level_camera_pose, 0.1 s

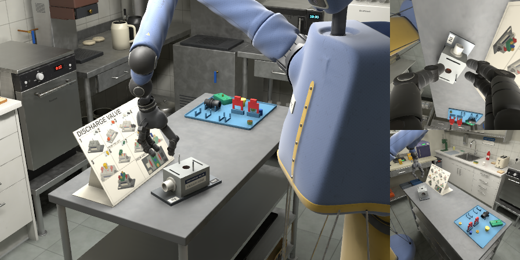R -130 826 1699, 21 96 18, -88 11 46, 45, tips 0 -34 177, 15 33 178, -15 33 179. Base. Camera 1025, -1 40 91, 100 2 0
R467707675521596518412511546045t500500500i500500500m500500500 B500500500

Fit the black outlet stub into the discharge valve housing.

R467707675521596518412511546044t500501500 B493497500
